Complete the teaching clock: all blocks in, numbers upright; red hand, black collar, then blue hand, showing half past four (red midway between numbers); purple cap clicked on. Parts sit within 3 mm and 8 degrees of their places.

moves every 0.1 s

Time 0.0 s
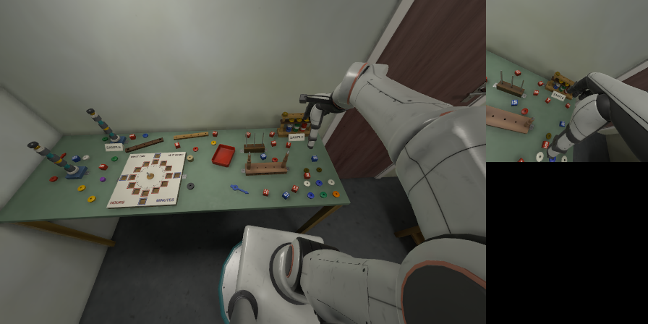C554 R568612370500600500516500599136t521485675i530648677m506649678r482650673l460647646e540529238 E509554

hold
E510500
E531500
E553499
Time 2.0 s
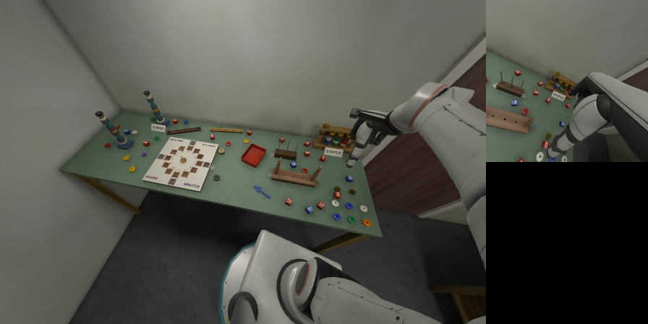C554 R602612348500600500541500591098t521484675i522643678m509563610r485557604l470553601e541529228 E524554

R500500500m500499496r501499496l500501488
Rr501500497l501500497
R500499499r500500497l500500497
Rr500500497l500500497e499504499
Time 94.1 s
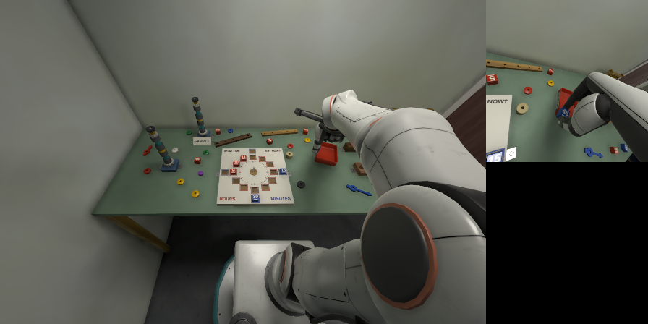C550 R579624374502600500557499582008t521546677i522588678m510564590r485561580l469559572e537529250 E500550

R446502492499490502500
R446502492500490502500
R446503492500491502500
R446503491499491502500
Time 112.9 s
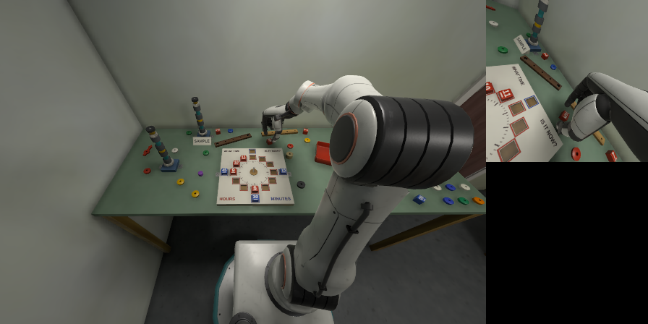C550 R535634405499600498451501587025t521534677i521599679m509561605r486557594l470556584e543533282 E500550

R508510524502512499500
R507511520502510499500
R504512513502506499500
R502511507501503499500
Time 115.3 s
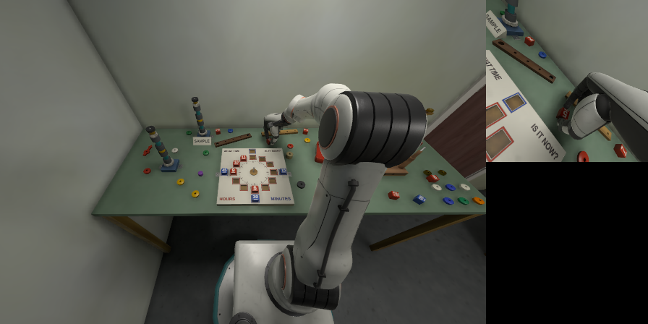C550 R537648413500600500463500593014t522541676i522591677m509562603r486557592l469556583e544536293 E500550

hold
Rt499501500i499498500
Rt500504500i500495500
hold
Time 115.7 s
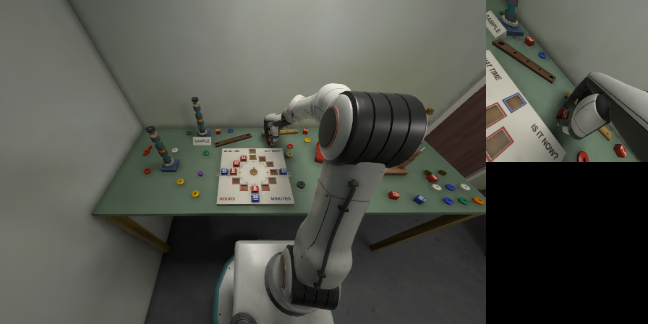C550 R537648413500600500463500593016t521540676i522593678m509562606r486557594l469556585e544536293 E500550

Rt500504500i500495500
Rt500503500i500495500
Rt500503500i500495500
Rt500501500i500497499
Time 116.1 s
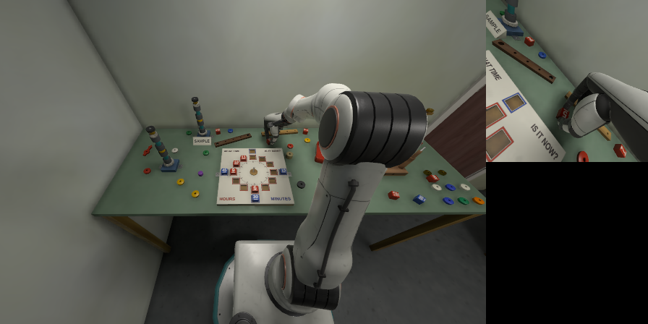C550 R537648413500600500463500593010t522543677i522588679m509562606r486557594l469556585e544536293 E500550

Rt500506498i501493497m500500497r500500497l501500498
Rt501512497i502488496m500499495r500500496l501501496
Rt501515496i502487496r500500496
Rm500500495r500500496l501501496
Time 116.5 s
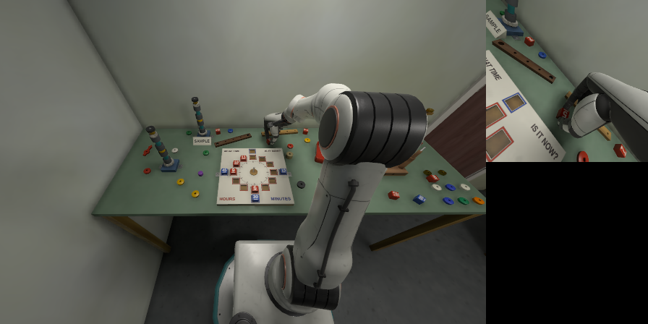C550 R537648413500600500463500593008t521544676i522586678m509561601r486557590l470557581e544536293 E500550

Ri502487496m500500495r500500496l501501497
Rr500501496l501501497
Rm500500496r500501496l500501497
R501498499m500500496r500501496l500501497
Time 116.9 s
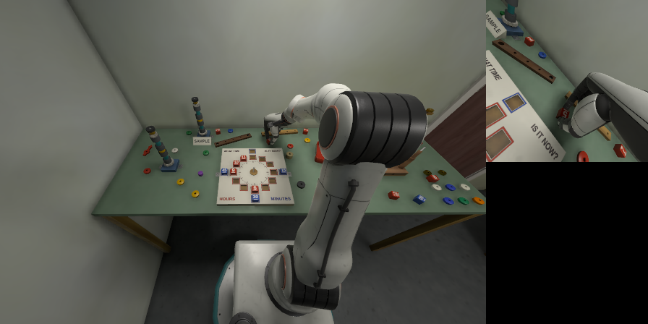C550 R537648413500600500463500593008t521544676i522586678m509562597r486558586l470558578e544536293 E500550

R501490498
R500480498500502500500m500500496r500501496l500501497
R499474494500507500500
R498473489500513500500t502514496m500501497r500501497l500501497
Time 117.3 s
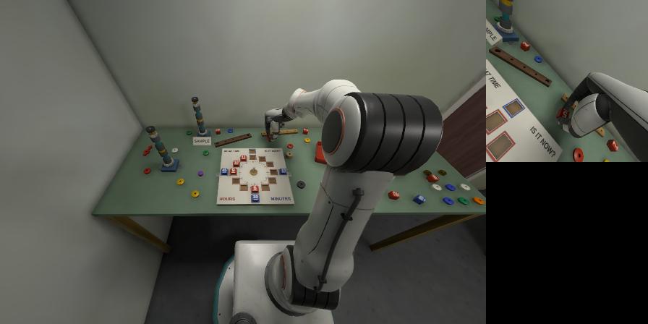C550 R537642412500600500468500595008t521544676i522586678m509562592r486559581l469559574e543535289 E500550

R498479486500517500500m500501497r499502498
R498487485500518499500
R498492485499519499500
R497493485499519499500
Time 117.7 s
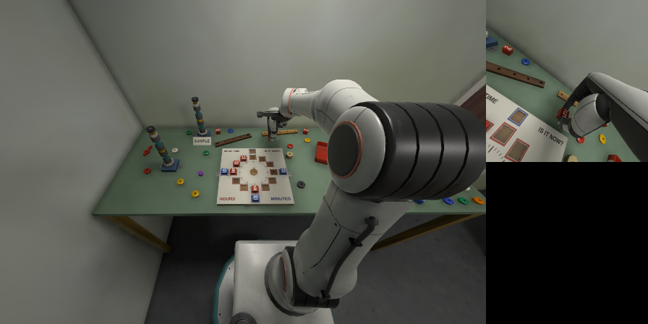C550 R536635405499600500498500600009t522544676i522586678m509563589r485560580l469560572e540531278 E500550

R498493486499519499500
R498493485500519499500
R498494485500519499500
R497495485499519499500
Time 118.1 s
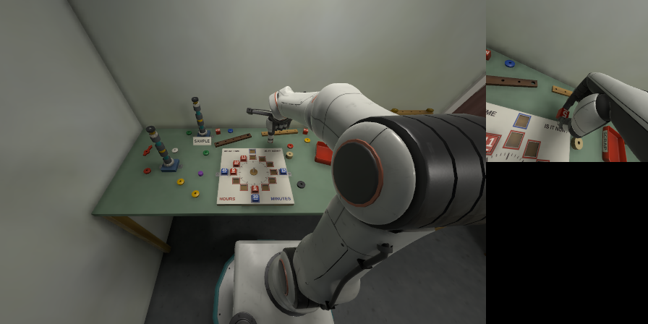C550 R535632399499600501527499596009t522545676i522586678m509563589r485560580l469560572e539530270 E500550

R498496485499519499500
R498497485499519499500
R498499486499519499500
R498500486499519499500
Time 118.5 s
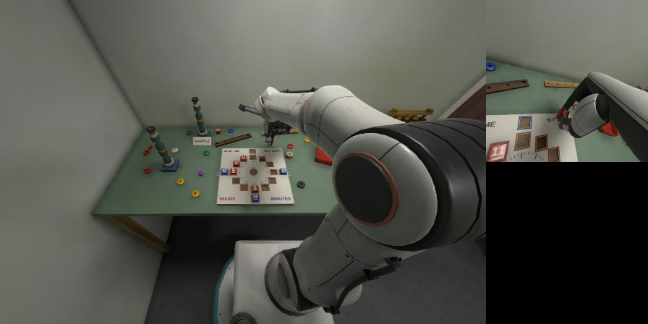C550 R534631394500600501553499585009t522545676i522586678m509563589r485560580l469560572e538529267 E500550

R498500485499519500500
R498500484499519500500
R498500484499519499500
R498501485498519499500
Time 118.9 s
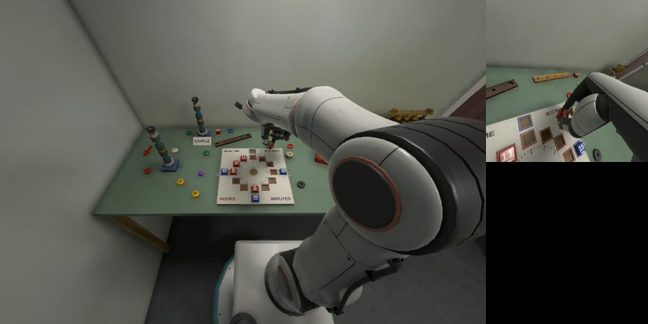C550 R533630387500600502575499566009t522545676i522586678m509563589r485560580l469560572e537529267 E500550

R498501486498519500500
R498501485498519500500
R497501484499520500500
R497501485499520500500
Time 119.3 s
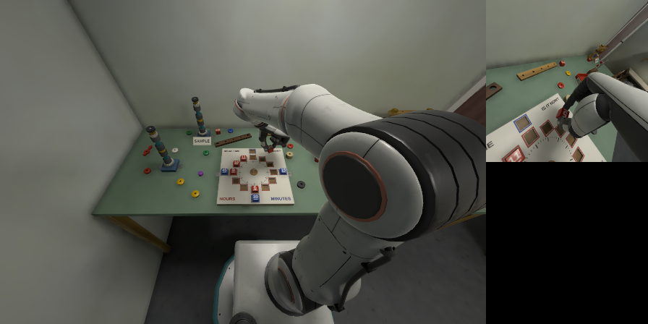C550 R532631382500600502590500544009t522545676i522586678m509563589r485560580l469560572e536530270 E500550

R498500486498519500500
R498501485498519500500
R498501484498519500500
R498500485498519500500
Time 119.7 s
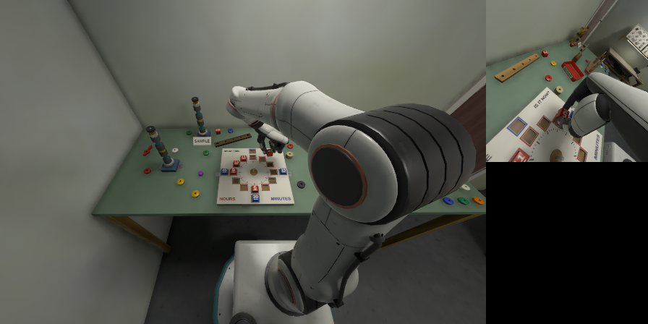C550 R531630376500600501599500517009t522545676i522586678m509563589r485560580l469560572e534530273 E500550

R498501485499519500500
R498501485499519500500
R498500485498520500500
R498500485498520500500
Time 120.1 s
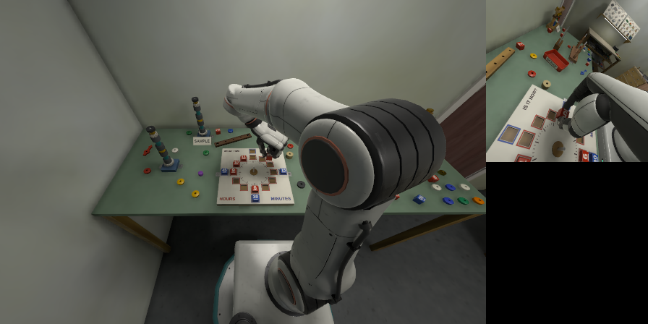C550 R530630369500600501599500484009t522545676i522586678m509563589r485560580l469560572e532531277 E500550

R498501485499519500500
R498500485499519500500
R498500485499519501500
R498500485499519501500
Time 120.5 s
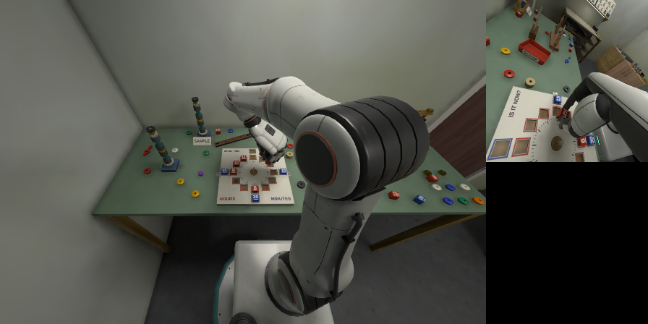C550 R529631362500600501590500457009t522545676i522586678m509563589r485560580l469560572e531532280 E500550

R498500486499519500500
R498500486499520500500
R498501485499519501500
R499500485499519501500
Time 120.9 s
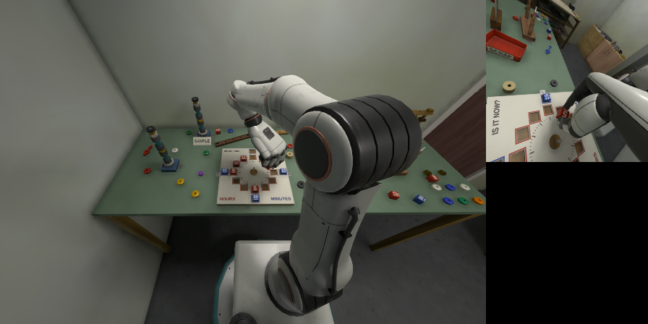C550 R528631357500600501576500435009t522545676i522586678m509563589r485560580l469560572e531533282 E500550

R499500485499519500500
R498501486499519500500
R498502486499519501500
R499502486500519501500
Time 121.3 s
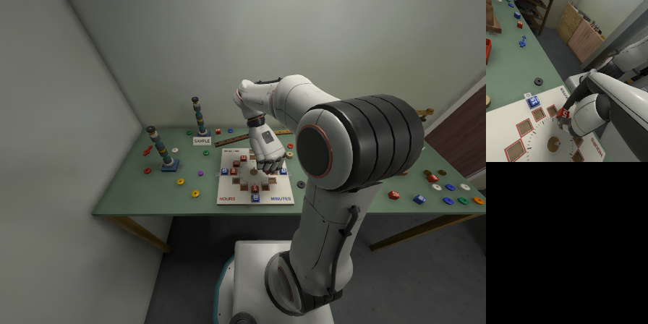C550 R527632351500600500554500416009t522545676i522586678m509563589r485560580l469560572e533533283 E500550

R499502485500519500500
R498503485499519500500
R498503486499518501500
R499503486499518501500
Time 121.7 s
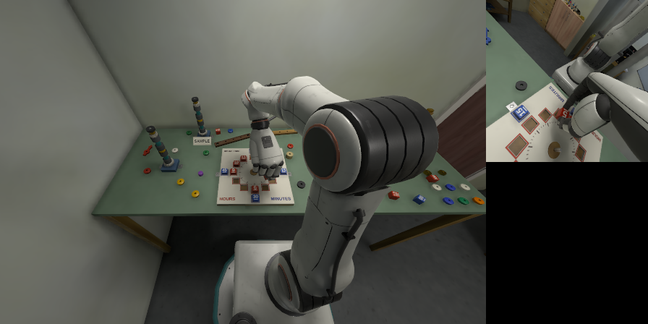C550 R526633344500600500524500403009t522545676i522586678m509563589r485560580l469560572e534532281 E500550

R499504487500516501500
R499506490500513501500
R499510491500511500500
R500514493500509500500
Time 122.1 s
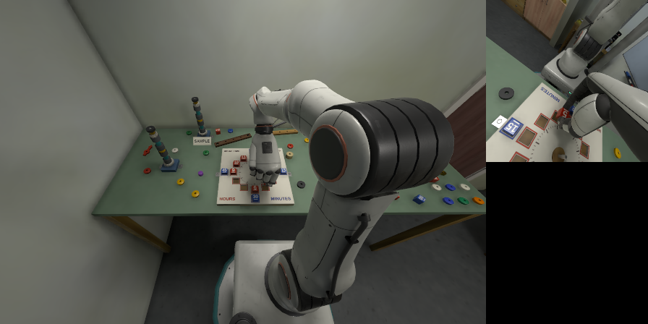C550 R526636340501600500506500400009t522545676i522586678m509563589r485560580l469560572e536532280 E500550

R500514495500506501500
R500512498
R501507499
R501502499500500500500
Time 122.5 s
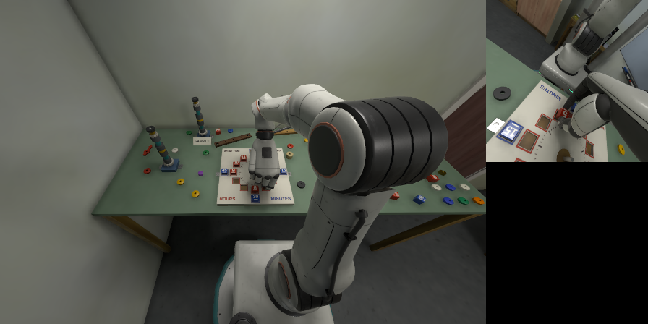C550 R526642339500600500501500400009t522545676i522586678m509563589r485560580l469560572e536532281 E500550

hold
hold
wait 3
R500502500
R500504500500501500500
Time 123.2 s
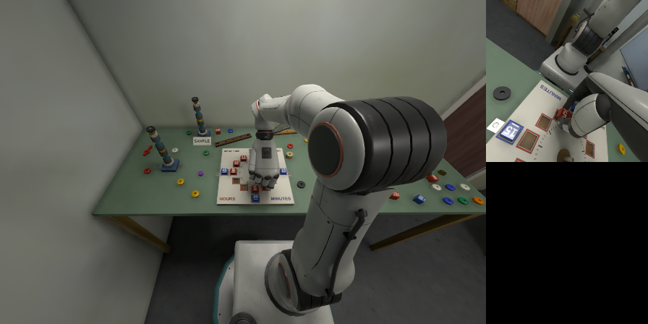C550 R526642339500600500501500400009t522545676i522586678m509563589r485560580l469560572e536532281 E500550

R500505499
R500504499t502515496i501488497m500501500r500501499
R500504500
R500504500
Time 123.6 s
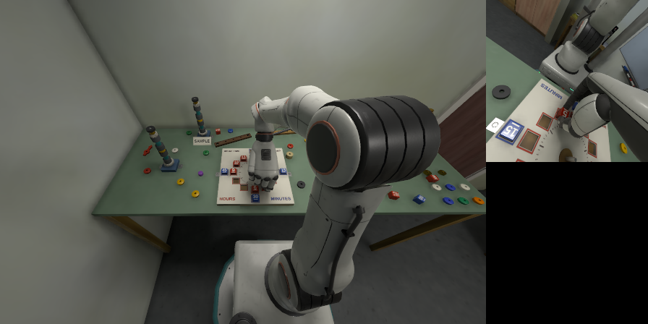C550 R525644339500600500500500400009t522546676i522587678m509563589r486561579l469560572e536533282 E500550

R501504499t502513496i502486496r500501500
R501504499
R501503499
hold
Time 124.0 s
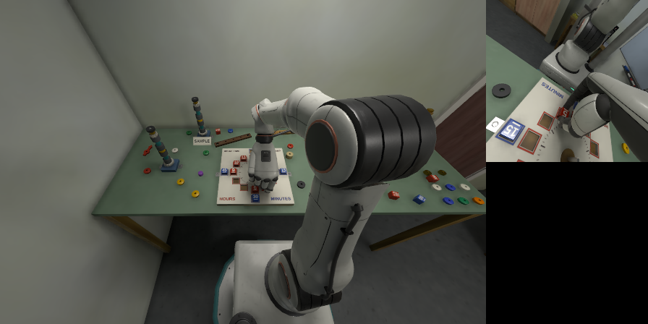C550 R525646339500600500500500400009t522546676i522587678m509564589r486561579l469560572e535533283 E500550

hold
Rt501510498i502489497
Rt500503499i500496499
R500498500t500499500i500501500
Rt500499500
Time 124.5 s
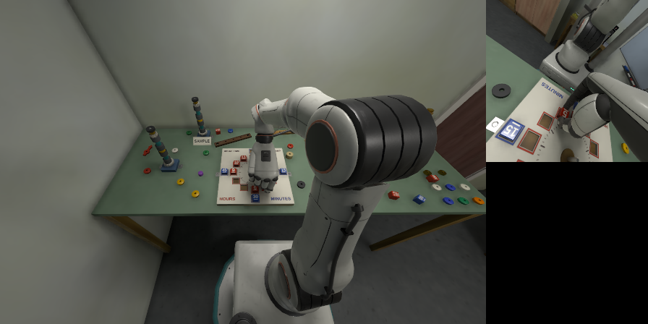C550 R525646339500600500500500400011t522544676i522589678m509564589r486561579l469560572e535533283 E500550

Rt500499500i500502500
R501500499t500498500i499502500
Rt500494500i499507500m500499502r500499502l500499502
Rt500491500i500509499m500501506r500500505l500500504
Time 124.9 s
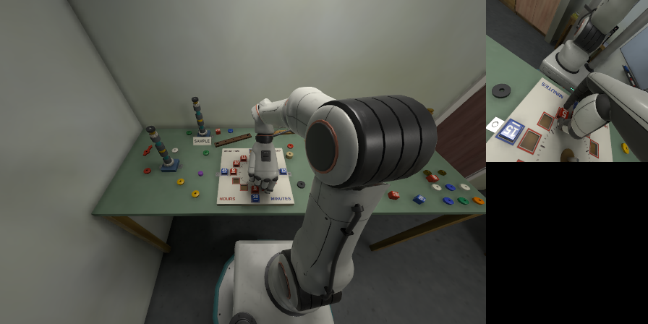C550 R525646339500600500500500400015t522542676i521592678m509564589r486561580l469560573e535533283 E500550

Rt500493500m500499506r500498505l500498505
Ri500503500m499499510r500497509l501497508
R501498500m499499508l501498505
R502488500m499501505r500501505l501500504
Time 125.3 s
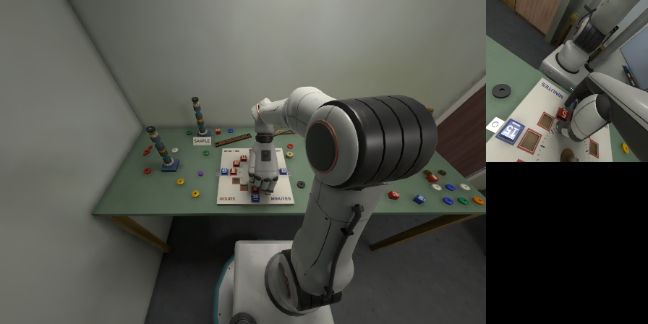C550 R526645339500600500500500400025t522535676i521599678m509562601r486558590l469557581e535533283 E500550

R505478500500499500500t500500501m500500503r500500503l501500502
R520473500500495500500m500500503r500500503
R537474502500492500500m500499504l500499502
R549479503500490500500m500500503r500499502l500499502
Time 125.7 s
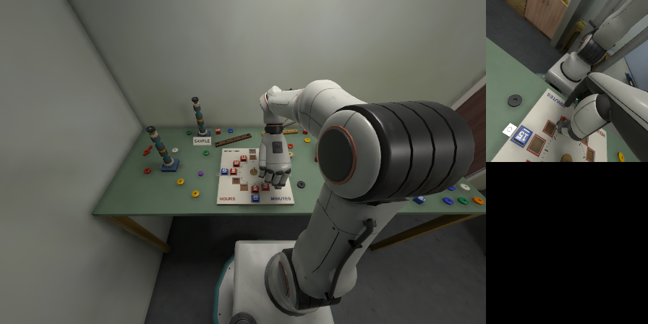C550 R534635340500600501506501400024t522535677i521599678m509562603r486558593l469556583e538531278 E500550

R553485503500488500500
R554491503499487499500l501499501
R557494503500487498500
R557497504500487498500l501500500
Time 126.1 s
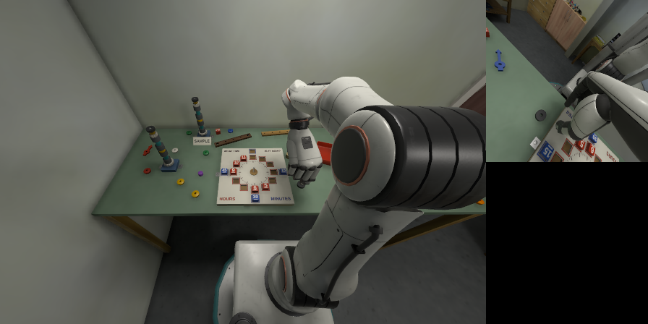C550 R560630342498600501527501404024t522535677i521599678m509562605r486557594l470555585e540531275 E500550

R556498503500487498500
R556498503500487498500
R556498503500487498500
R557498503500487498500
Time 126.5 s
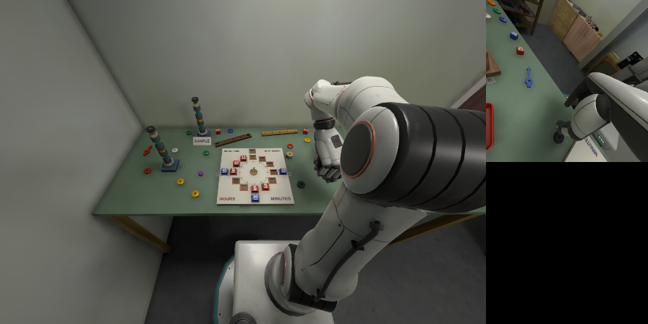C550 R584630343498600500545501411024t522535677i521599678m509562605r486557594l470555584e543531275 E500550

R556498503500488498500
R556498504500487498500
R557498504500487498500
R556498503501487498500
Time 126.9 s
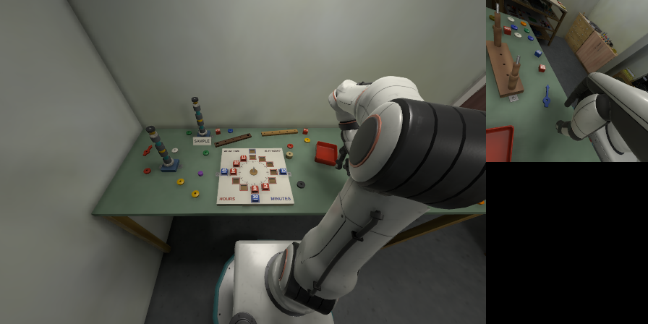C550 R608629345498600499561501420024t522535677i521599678m509562605r486557594l470555584e547532278 E500550

R557497503501487498500
R556497503501487498500
R555498503501487498500
R556498503501487498500
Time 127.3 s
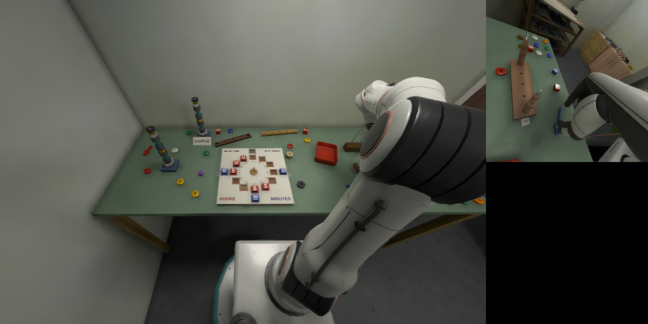C550 R633628346498600500575501434024t522535677i521599678m509562605r486557594l470555584e553533280 E500550

R556498503501487498500
R556498503501487498500
R555499504501487498500
R556501504501487498500
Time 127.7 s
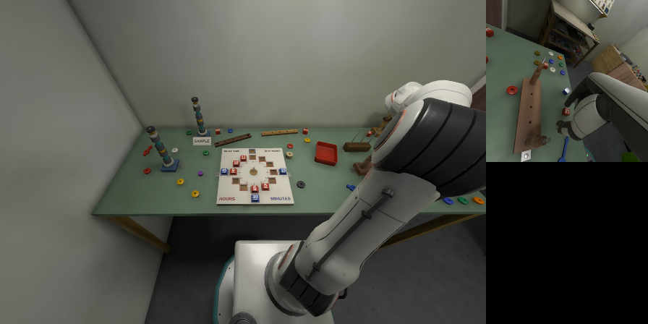C550 R654627348498600500585501448024t522535677i521599678m509562605r486557594l470555584e561536284 E500550

R556503503501487498500
R556504503501487498500
R555505503501488498500
R555505503501488498500
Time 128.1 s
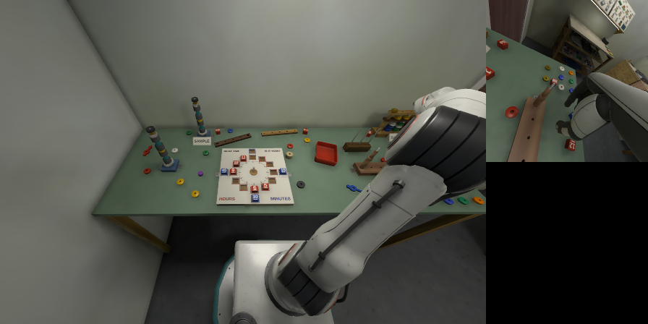C550 R680630350498600499594501466024t522535677i521599678m509562605r486557594l470555584e572541288 E500550

R556506503501487498500
R554507503502487498500
R550508503502488498500
R544508502501490498500
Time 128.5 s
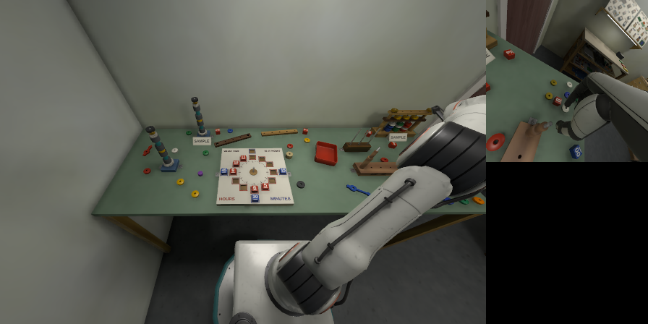C550 R703633351498600499599502484024t522535677i521599678m509562605r486557594l470555584e586550292 E500550

R538509502501492498500
R531510502501493498500
R524511501501494498500
R516511501
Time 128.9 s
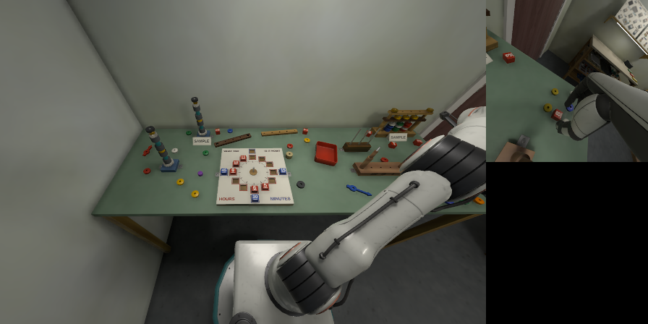C550 R715638352499600499600501494024t522535677i521599678m509562605r486557594l470555584e595559294 E500550

R510510500501498498500
R504506500
R500501500
hold
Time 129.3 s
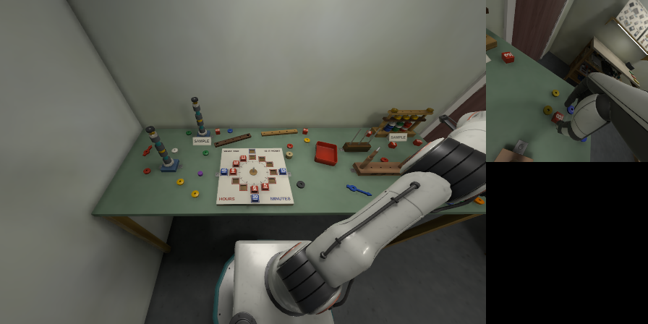C550 R717640352500600500600500495024t522535677i521599678m509562605r486557594l470555584e597561294 E500550

hold
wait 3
R498499500
hold
hold
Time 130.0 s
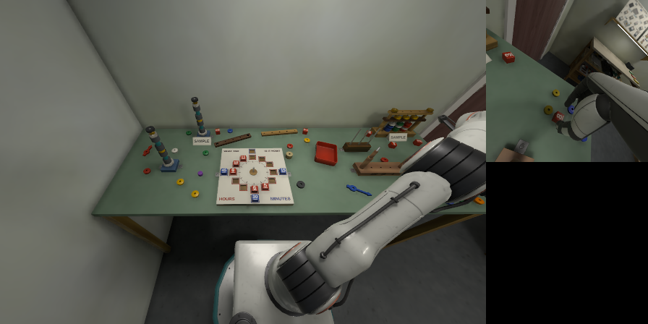C550 R717640352500600500600500495024t522535677i521599678m509562605r486557594l470555584e597561294 E500550

hold
R499508498t500502499i500498499
R498517497t500506499i501494499m500500499r500500499l500500499
R498520498t500503500i500497500m500500501r499500500l500500501
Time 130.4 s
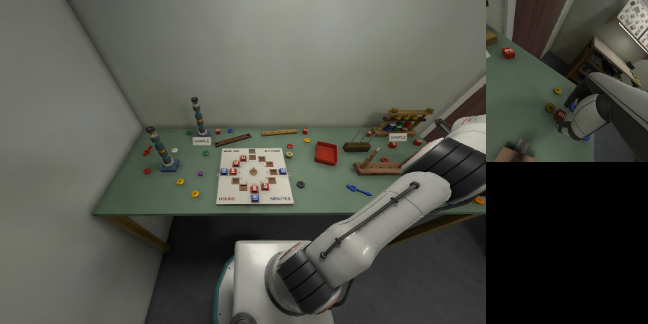C550 R717645352500600500600500495019t522538676i522596678m509562604r486557593l470555584e597561294 E500550

R499515499t500502500i500498500m500500501l501500500
R499507499t500507499i500493499m500500497r500501497l500501497
Rt500501500i500498500m500501500r501500500l501500500
Rt500505499i500494499m500500498r500500498l500500499
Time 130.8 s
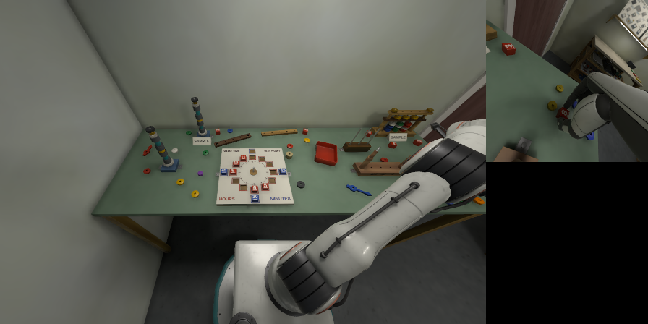C550 R717648352500600500600500495014t522542676i522592678m509562603r486557592l470556583e597562295 E500550

Rt499495501i499503501m500500503r500500502l500499502
Rt499500501i499500501l500500501
Rt499502501i499498501
Rt500505500i500495500
Rt500506500i501493500
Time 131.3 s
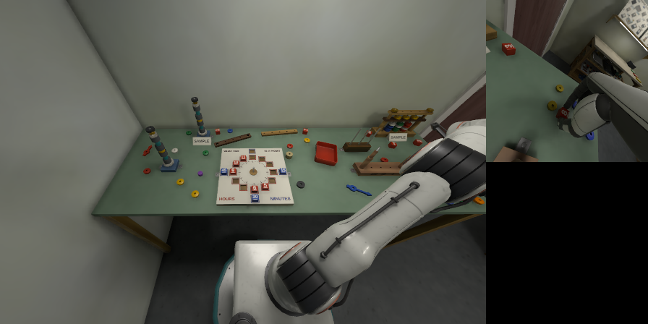C550 R717648352500600500600500495013t521543677i521592679m509561606r486557594l470555585e597562294 E500550

Rt500506500i501493500
Rt500503499i500496499
Rt501508497i501491497m500500497r500500497l501500498
R499500500t501514495i502486495m500499495r500500496l501501496
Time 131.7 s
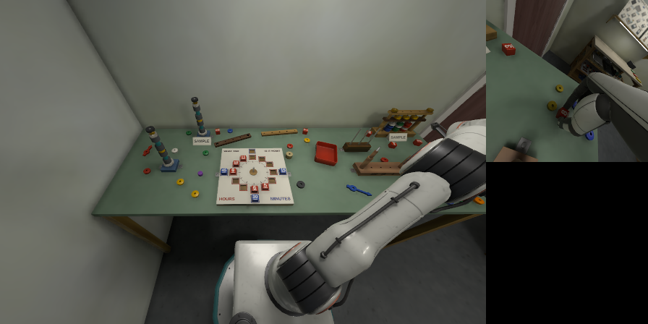C550 R717648352500600500600500495009t521545677i522588679m509562605r486557593l470555584e597562294 E500550

Rt501516495i502486495r500500496
Rt501517495i502485495m500500495r500500496l501501496
Rm500500495r500500496l501501497
Rt502516496r500500496l501501497
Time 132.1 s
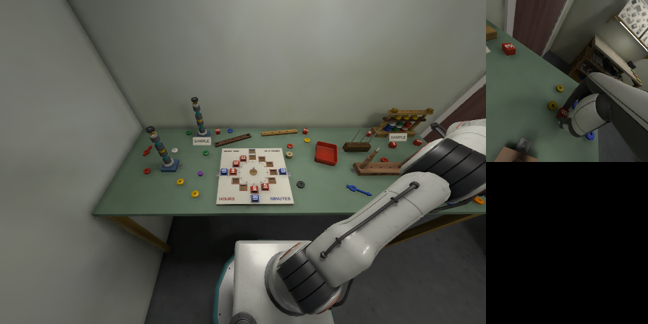C550 R717649352500600500600500495007t521546676i522587678m509562599r486557588l470557579e597562295 E500550

R499497499t502515496m500500496r500501496l500501497
R498487499m500500496r500501496l500500497
R495476499m500500496r499501496l500501497
R482469499t502516496m500500496r499501496l500501497
